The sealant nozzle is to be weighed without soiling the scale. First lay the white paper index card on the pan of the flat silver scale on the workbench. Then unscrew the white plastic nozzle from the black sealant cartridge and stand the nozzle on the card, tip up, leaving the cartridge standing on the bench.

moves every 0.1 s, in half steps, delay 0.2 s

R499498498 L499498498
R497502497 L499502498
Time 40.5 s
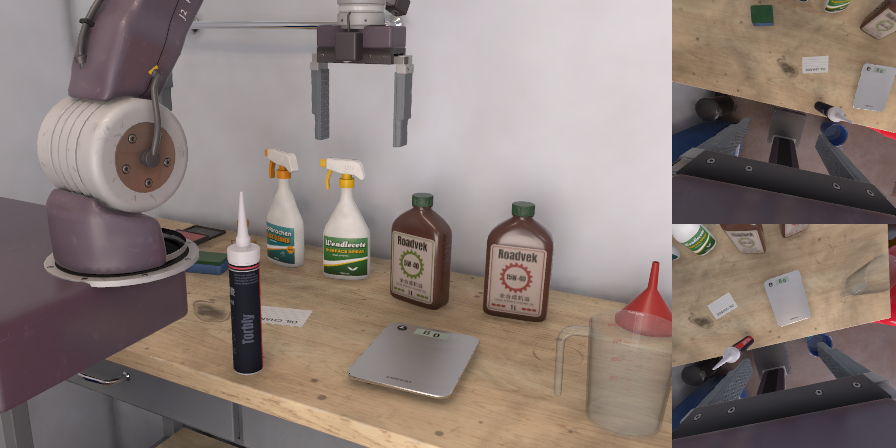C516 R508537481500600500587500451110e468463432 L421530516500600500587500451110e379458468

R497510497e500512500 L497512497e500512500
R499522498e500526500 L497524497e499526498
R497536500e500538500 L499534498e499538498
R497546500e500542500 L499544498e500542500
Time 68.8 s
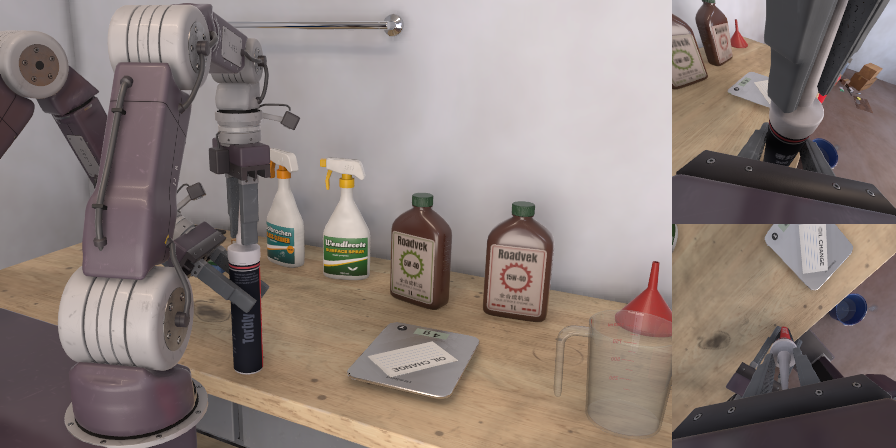C516 R464579499500600500534500406032e452504437 L469604497579557479474500403048e393511485

R499498498502566499500
R499498498502526499500
hold
R499498498500498500468
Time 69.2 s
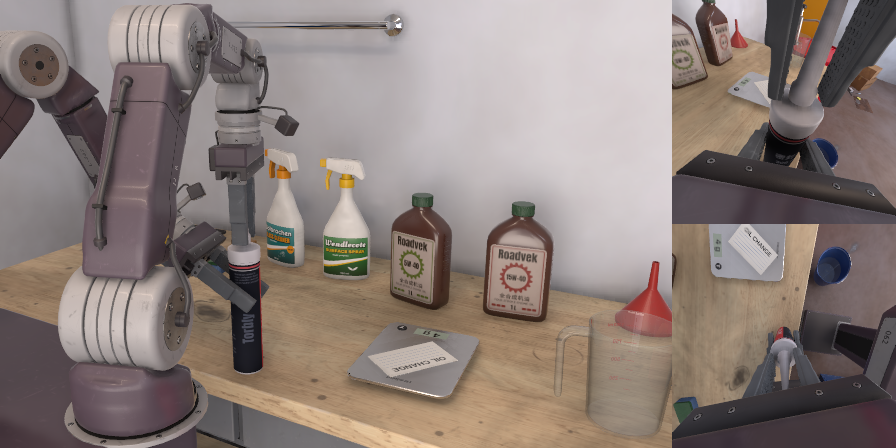C516 R464579499500600500485500401032e452504437 L469604497579557479474500403048e393511485

hold
hold
hold
R499498498500494500500
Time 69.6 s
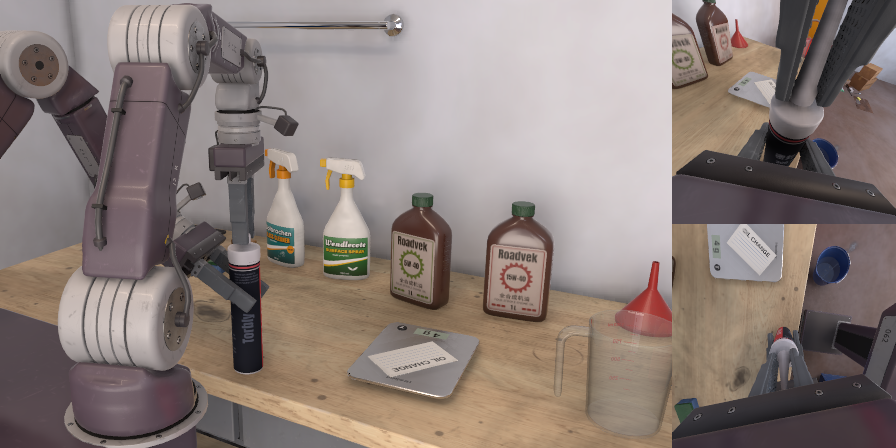C516 R464579499500600500486500401022e452504437 L469604497579557479474500403048e393511485

R499498498500456500500
R499498498501416502500
R499498498501394502500
R499498498500390500500
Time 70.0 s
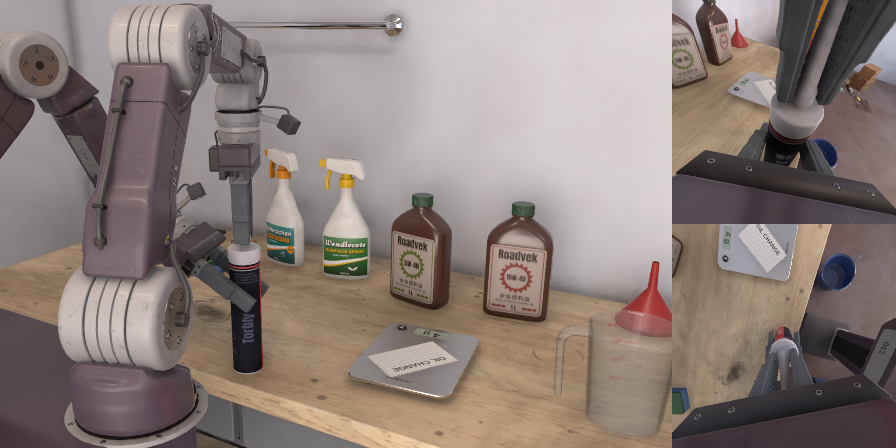C516 R464579499500600500516500401022e452504437 L469604497579557479474500403048e393511485

R499498498500390500500
R499498498500392500500
R499498498500392500500
R497498497500390500500
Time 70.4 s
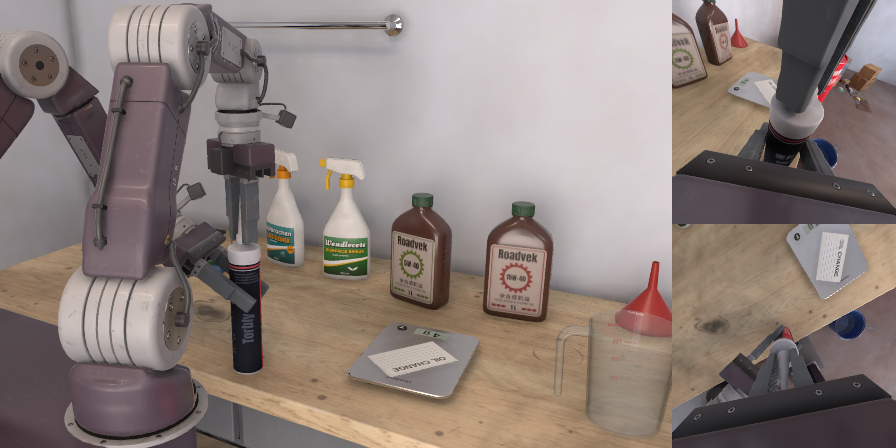C516 R464579499500600500582500443022e452504437 L469604497579557479474500403048e393511485

R497498497500390500500
R500498497500390500500
R500498497500390500500
R500498497500390500500
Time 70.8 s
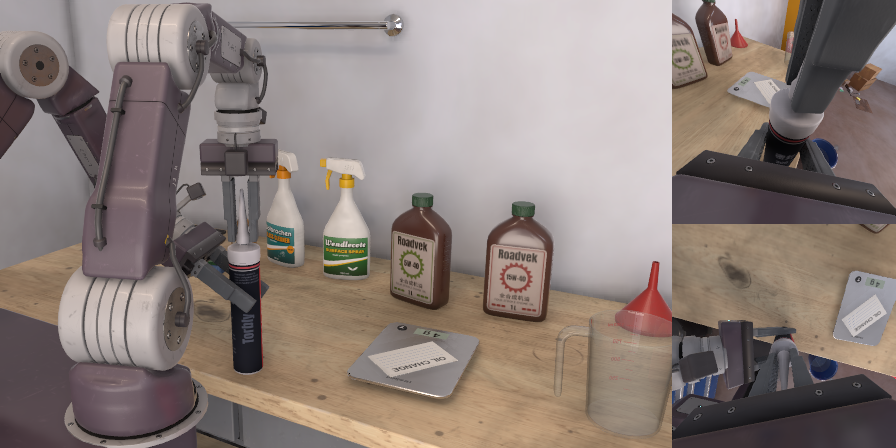C516 R464579499500600500598500519022e452504436 L469604497579557479474500403048e393511485

R499498498499390498500
R499498498499390498500
R499498498500390500500
R500498497500390500500
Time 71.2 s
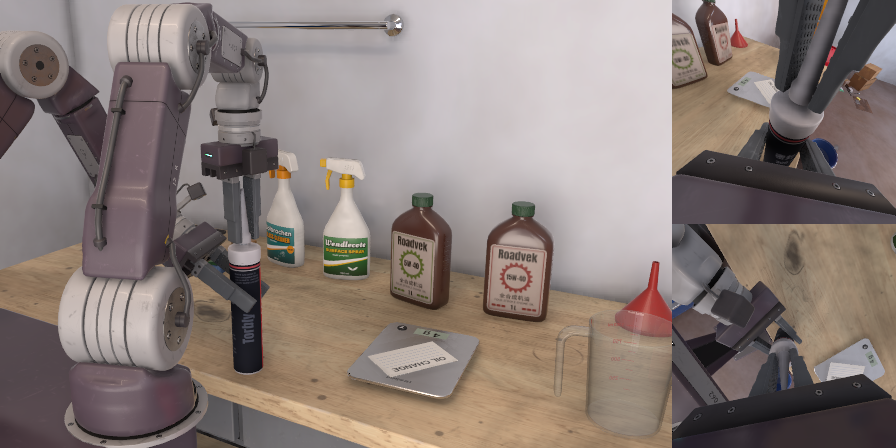C516 R464579499500600500555500584022e452504437 L469604497579557479474499403048e393511485

R500498497500390500500
R500498497500390500500
R499498498502392499500
R499498498502392499500
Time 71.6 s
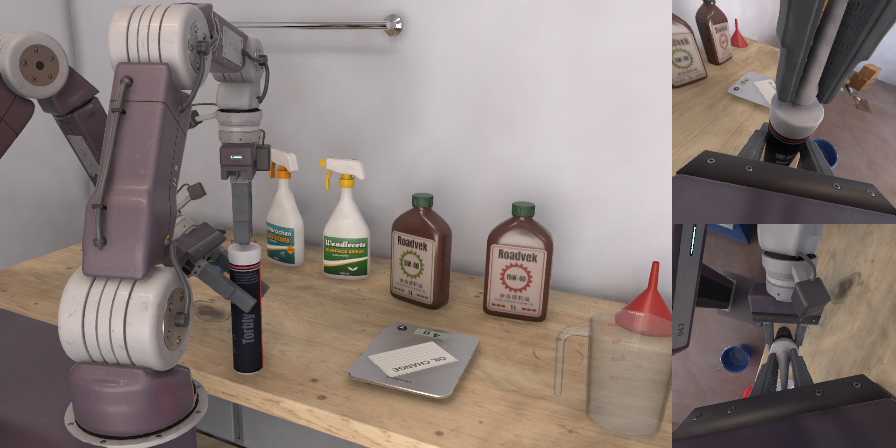C516 R464579499499600500478500598022e452504437 L469604497579557479474499403048e393511485

R499498498499390498500
R499498498500396500500
R499494498500434500500
R499490498
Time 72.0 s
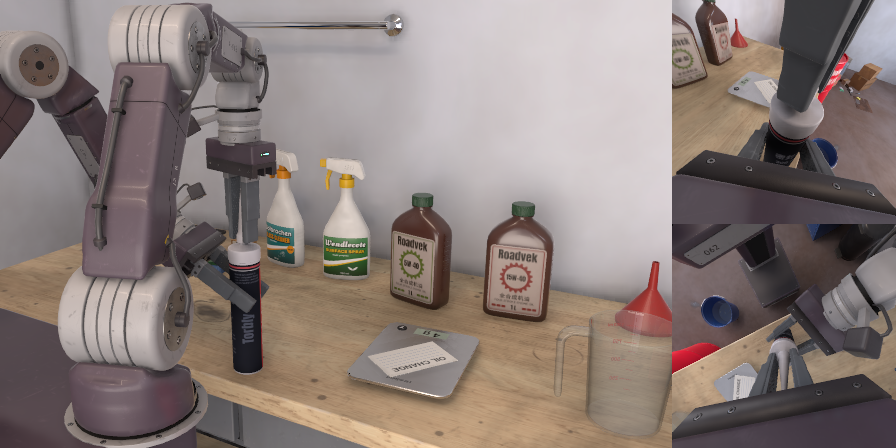C516 R464578499500600499416500554022e452504437 L469604497579557479474500403048e393511485

R499492498502496499500
hold
hold
R499484498
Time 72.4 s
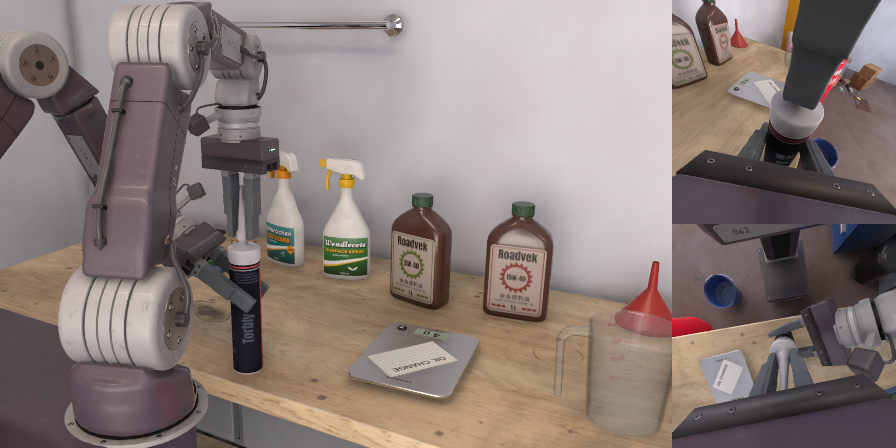C516 R464577499500600500410500544022e452504436 L469604497579557479474500403048e393511485

R503472497500502500500
R527464496500508500500
R555468495498514501500
R583488495498522501500
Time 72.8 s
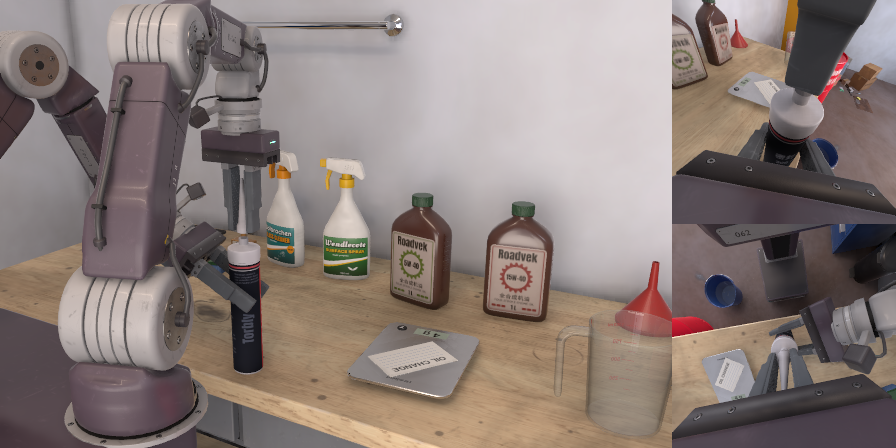C516 R466573499500600500411500546022e453504436 L469604497579557479474500403048e393511485

R602512496497526500500
R604534496497526500500 L499500498
R597550494497524500500 L499502498
R590564494499524498500
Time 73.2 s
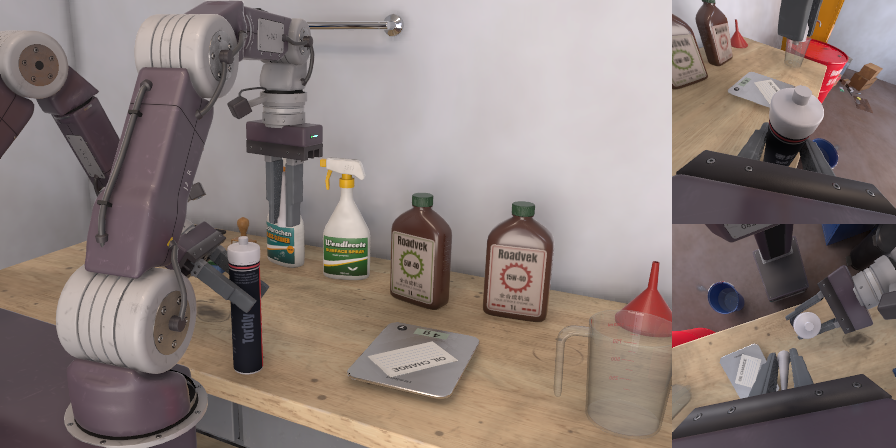C516 R486574498498600498420500561022e462508441 L469604497579557479474500403048e393511485

R586572495499524498500
R583576495499522498500
R582576496499520498500
R583578498500520497500
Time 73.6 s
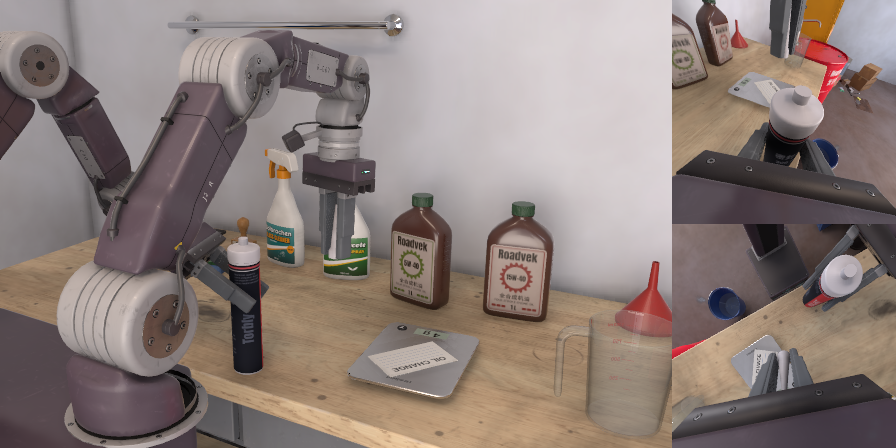C516 R504589497497600497432500573022e472514446 L469604497579557479474500403048e393511486

R583578498502520496500
R578580499503518495500
R573584498503516495500
R557592498503512495500
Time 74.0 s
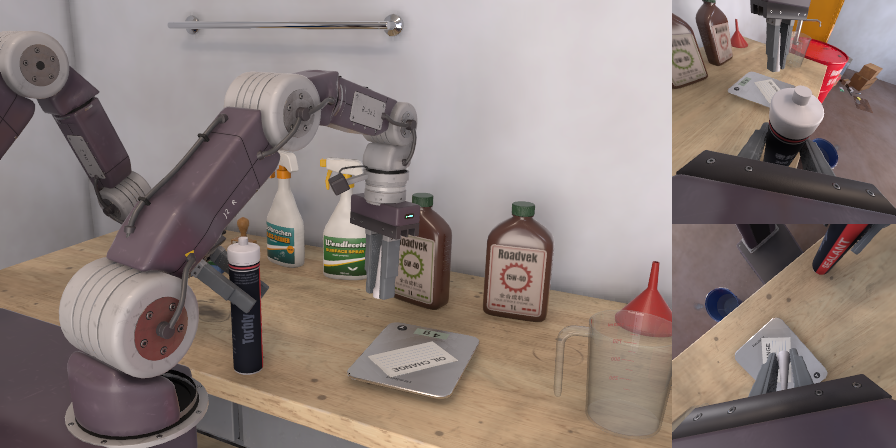C516 R522605497497600497443501582022e483525451 L469604497579557479474500403048e393511485

R540594499503508495500
R520578499
R506554501503502497500
R498526501
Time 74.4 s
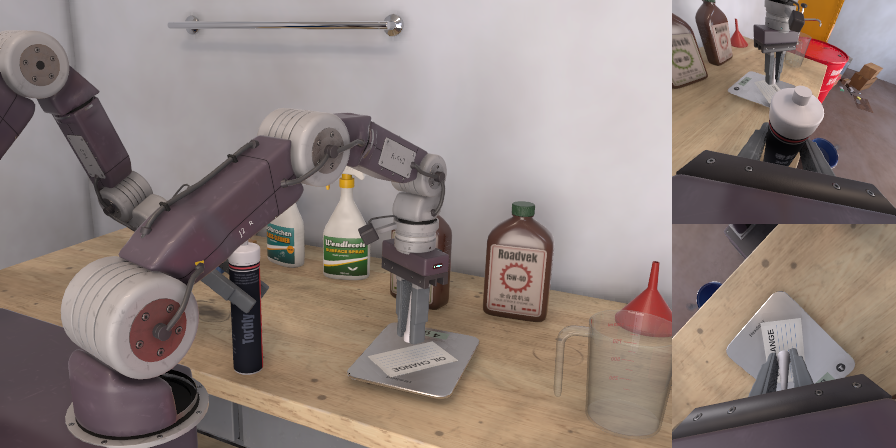C516 R531624497499600499448501586022e490535453 L469604497579557479474500403048e393511485

R497508500
hold
hold
hold
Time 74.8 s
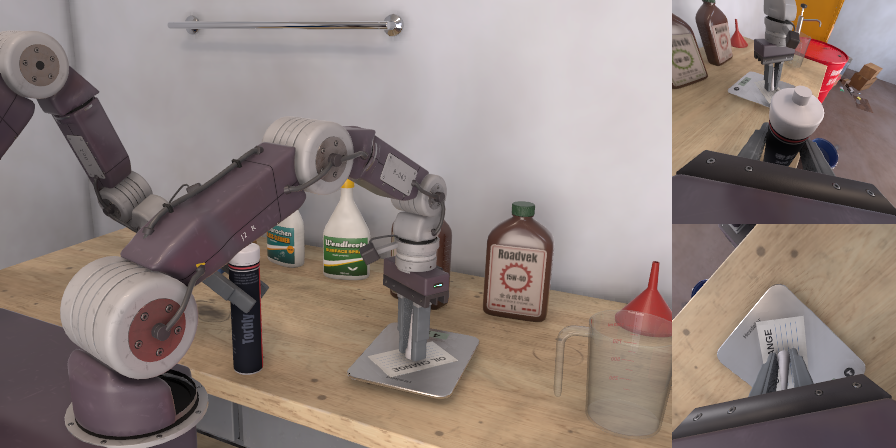C516 R531628497500600500449500586022e491536453 L469604497579557479474500403048e393511485

R497500500
R497502500
R499504498
hold
R499502498
hold
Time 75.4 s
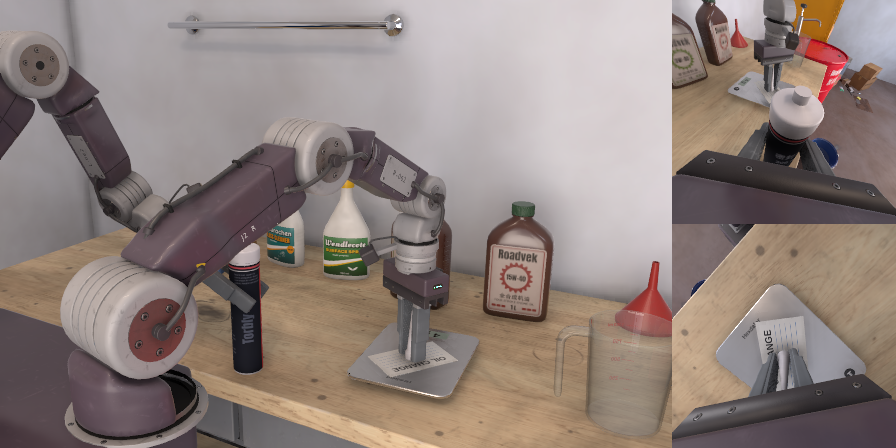C516 R531629497500600500449500586022e491537454 L469604497579557479474500403048e393511485

R499498498 L499498498
hold
hold
hold
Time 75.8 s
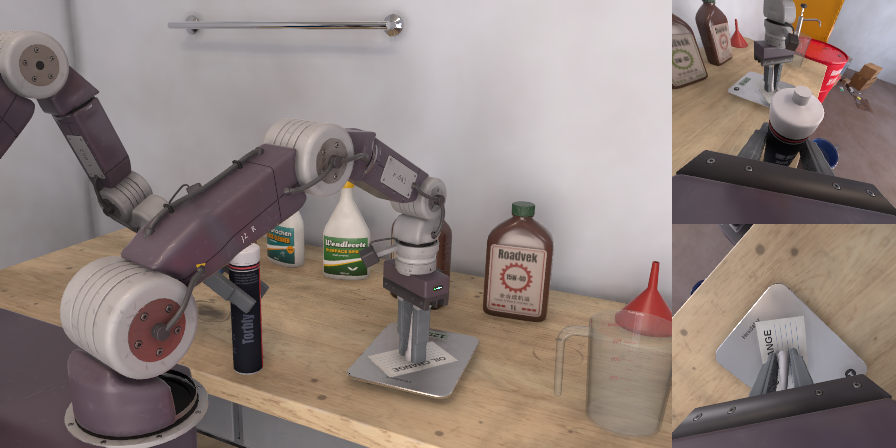C516 R531629497500600500449500586022e491537454 L469604497579557479474500403048e393511485

hold
hold
R497498500500500500526 L499498498500500500536
hold
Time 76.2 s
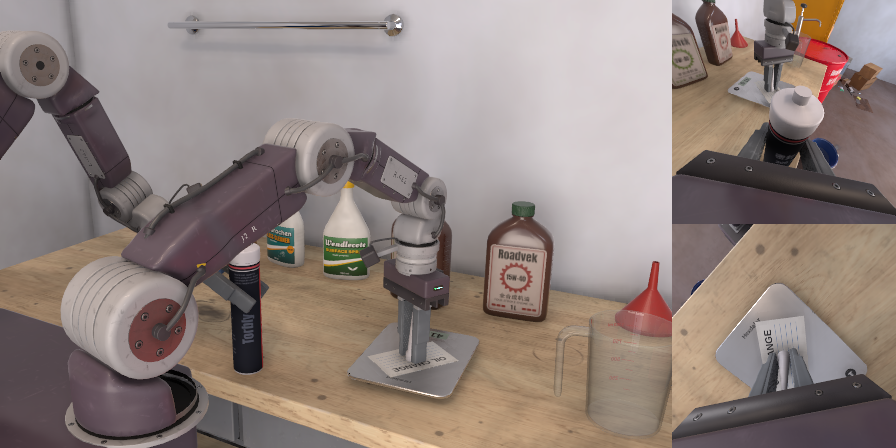C516 R531629497500600500449500586022e491537454 L469604497579557479474500403048e393511485

hold
hold
hold
R497488497 L484500503
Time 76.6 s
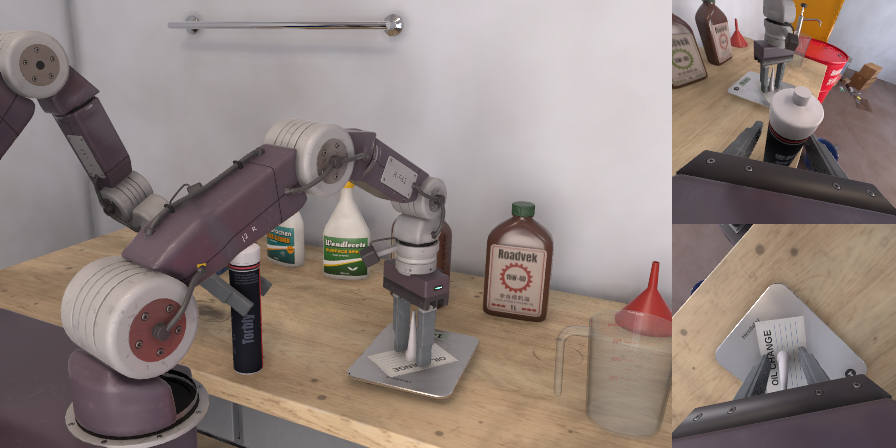C516 R531629497500600500449500586048e491537454 L469604497579557479474500403084e393511485

R497472497 L465500508
R493448495 L440498515
R487426490 L417498521
R477420478 L415498519
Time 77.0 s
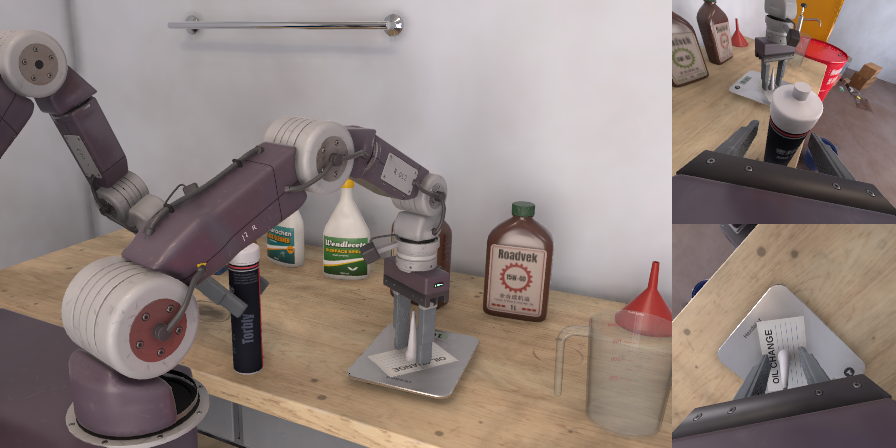C516 R531625497500600500449500586048e490534453 L465604498579557479474500403084e389510486

R467424465 L430500515
R466438463 L458500508
R473456470 L484500503
R483476483 L497500500
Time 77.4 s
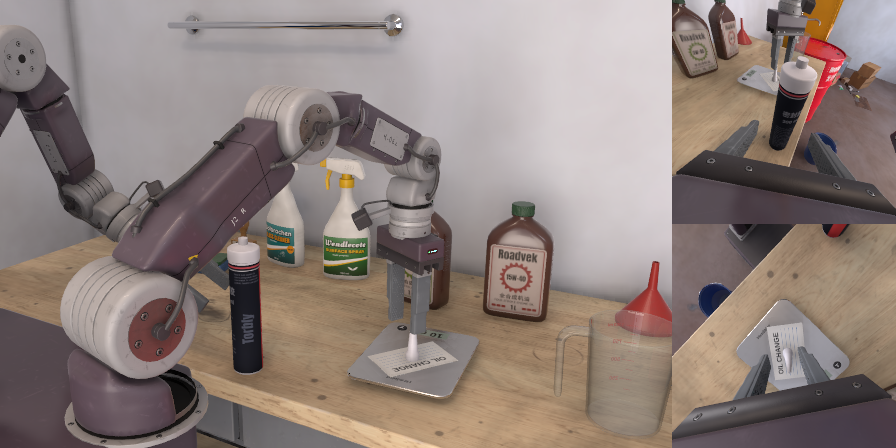C516 R526609492500600500449500586048e484521446 L449604503579557479474500403084e382509489

R494490492
hold
hold
hold
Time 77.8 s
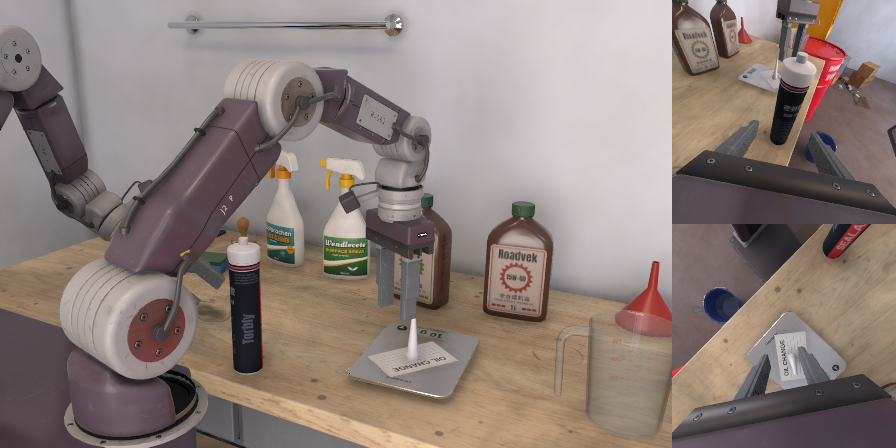C516 R524605489500600500449500586048e482519444 L448604503579557479474500403084e382509489

hold
hold
hold
hold
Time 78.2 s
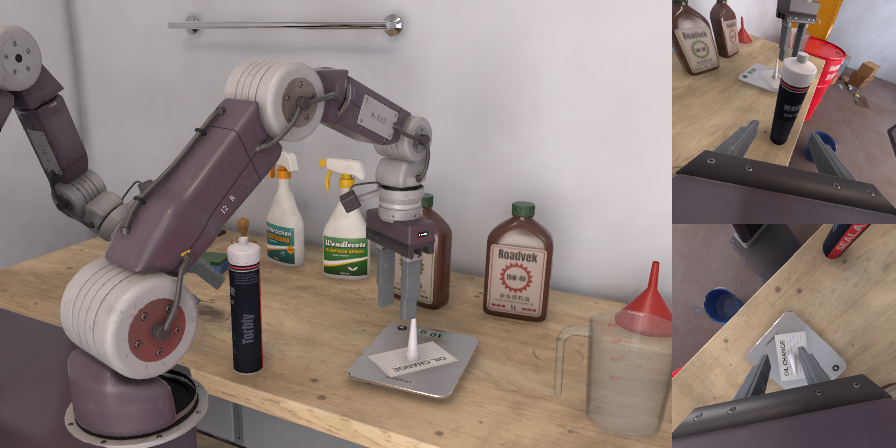C516 R524605489500600500449500586048e482519444 L448604503579557479474500403084e382509489

hold
hold
hold
hold
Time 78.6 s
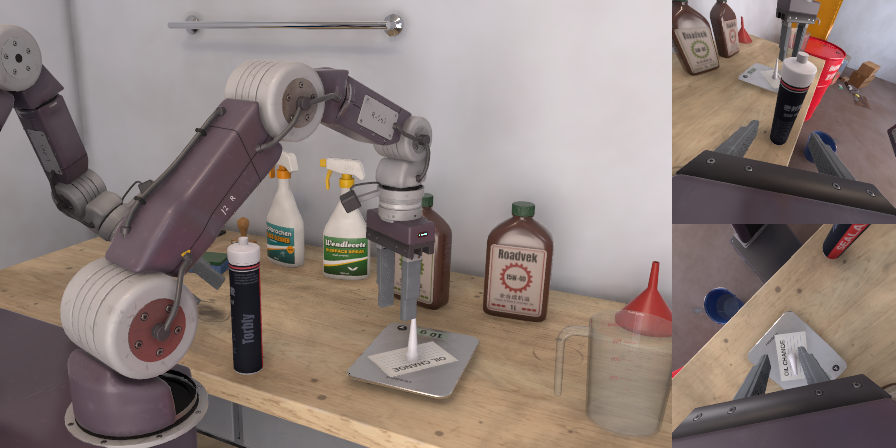C516 R524605489500600500449500586048e482519444 L448604503579557479474500403084e382509489

done
